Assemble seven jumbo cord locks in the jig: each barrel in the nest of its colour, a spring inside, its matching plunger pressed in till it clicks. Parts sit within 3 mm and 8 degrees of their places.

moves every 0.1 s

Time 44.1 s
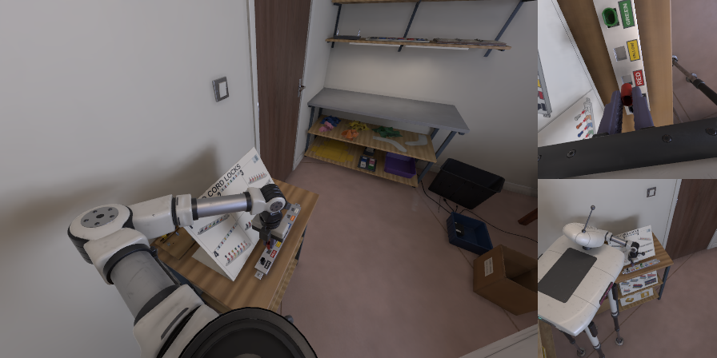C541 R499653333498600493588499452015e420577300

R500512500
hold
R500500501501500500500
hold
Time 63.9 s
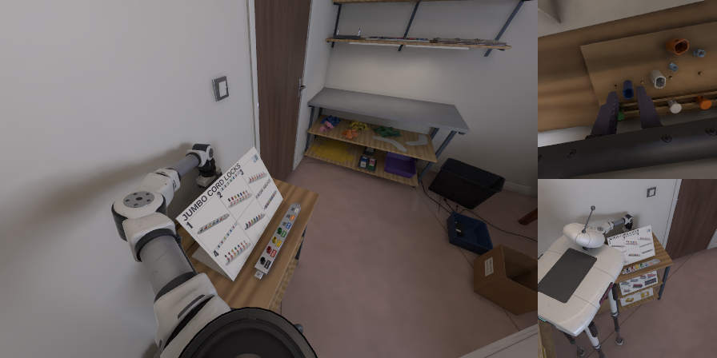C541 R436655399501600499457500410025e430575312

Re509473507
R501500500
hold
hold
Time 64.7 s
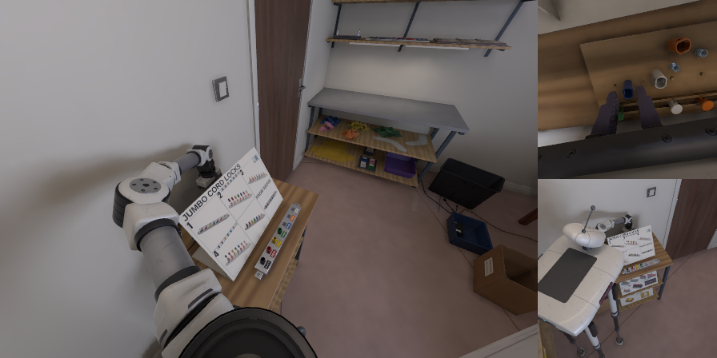C541 R435657399502600500458501409025e433570314

R500513500
R500510500
R500506500
hold
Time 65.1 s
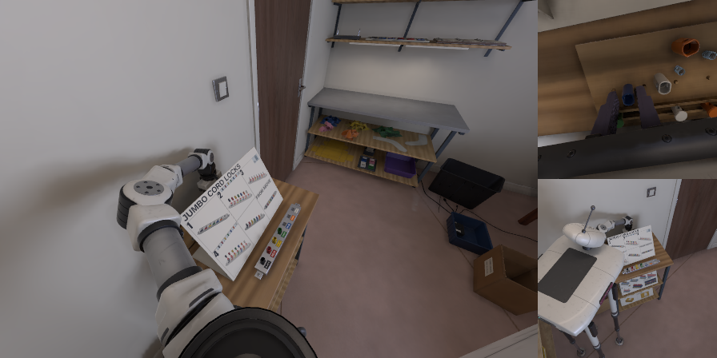C541 R435661399502600500459500409025e433572315

hold
R499500500500500500475
hold
hold
hold
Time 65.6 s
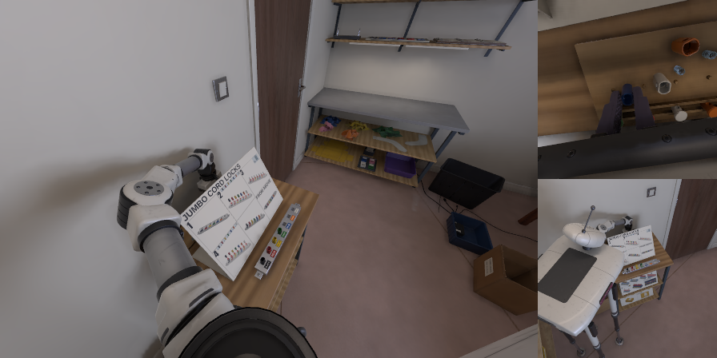C541 R435661399502600500459500409015e433572315

hold
hold
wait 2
R500488500
R500476500
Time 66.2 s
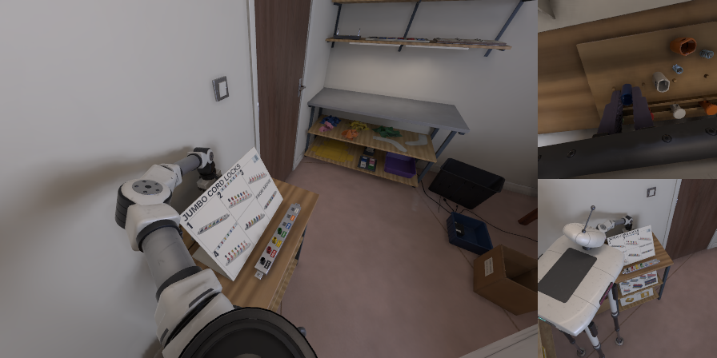C541 R435658399502600500459500409015e433571314

R500463500
R501456499e500473495
R501448499e501469493
R502445500500499500500e503470495
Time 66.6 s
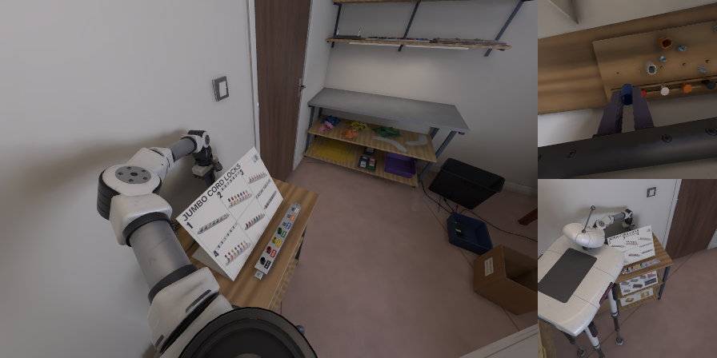C541 R435638399501600500459501409015e432560312

R504444499500496499500
R506444499500492499500
R507445498499487500500
R508445498499484500500
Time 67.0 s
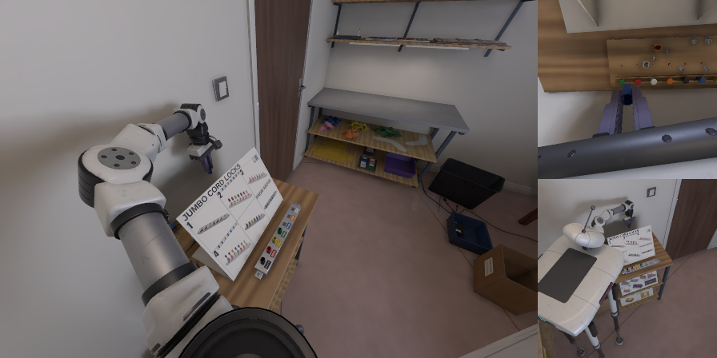C541 R437615399501600500472500404015e434548309

R513447496499482500500e504484495
R518449493499482500500e499492494
R525457488499482500500e495496493
R534464484500481500500e494494491
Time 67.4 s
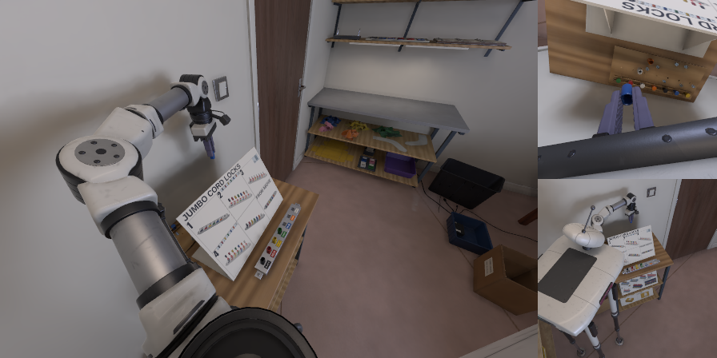C541 R446594395501600500499500400015e435543307

R542475480500481500500e493496490
R547484478499482499500e495495491
R549495476499482499500e495500495
R550502476499482500500e496502497
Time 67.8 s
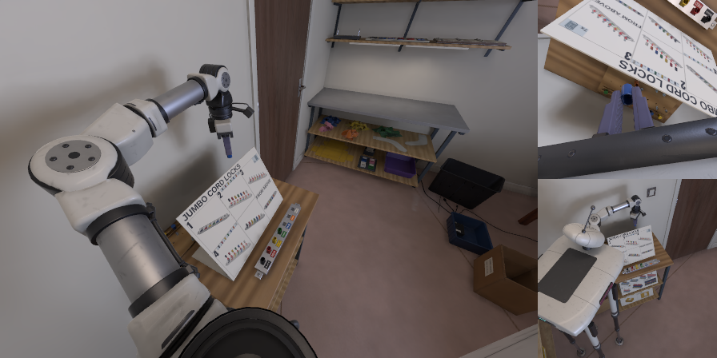C541 R466588385501600500525500403015e432541303

R549511476499481500500e496509501
R549518478499481499500e498510504
R546526480500482499500e500508505
R542532481500482500500e502507506
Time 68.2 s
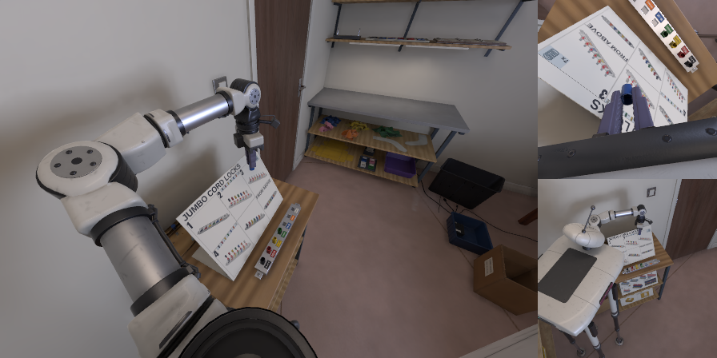C541 R486597376501600500550500413015e431544304

R537539483499481500500e500520511
R533543486499481499500e500525513
R530546488500482499500e503520512
R527548489500482500500e505515511
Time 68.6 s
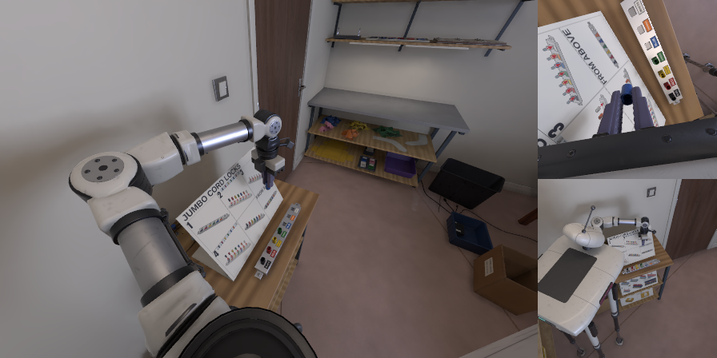C541 R499615370501600499572499430015e432551309

R526549489500481500500e507516513
R524550490500482500500
R524550490500486500500
R523549491501489500500
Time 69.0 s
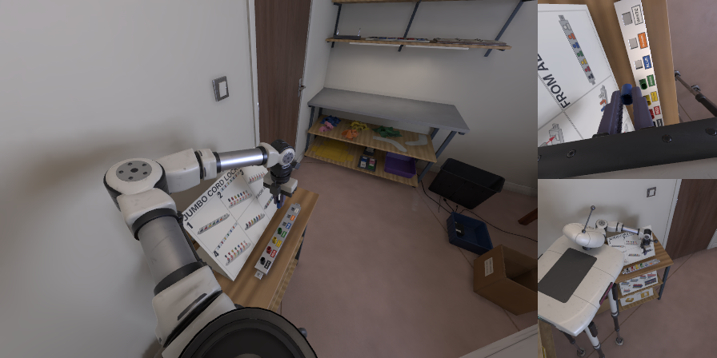C541 R510636365501600499586498449015e436559315

R519548493501494500500
R515546494
R509538496500500500500
R504529498
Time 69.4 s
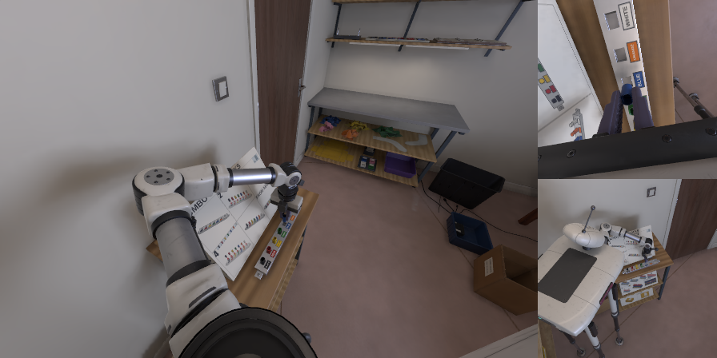C541 R515654363501600499588499452015e440568320

R501515500
R500505500
hold
R499500500
hold
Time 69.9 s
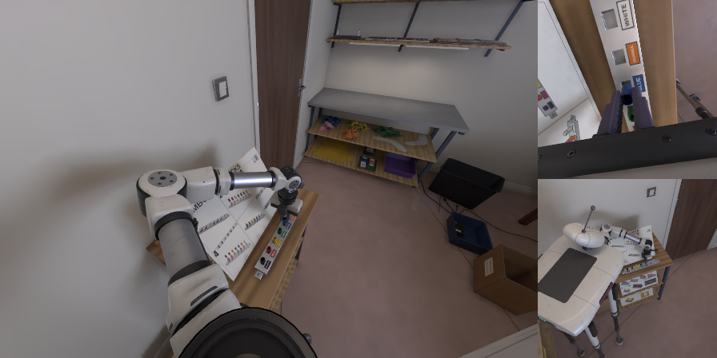C541 R516656363501600500588499452015e441570320

hold
R500501500
R500503501
R500505501
R499506500
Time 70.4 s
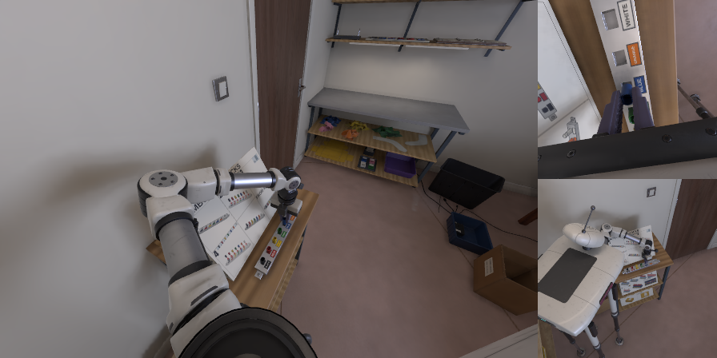C541 R516657363501600500588499452015e441571321

R499506500
R500506500
R500506500
R500506500
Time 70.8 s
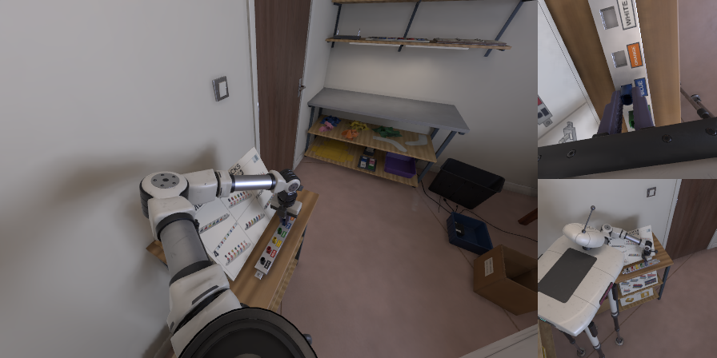C541 R515660363501600500588499452015e441572321

R500504500
hold
hold
R500501500500500500510
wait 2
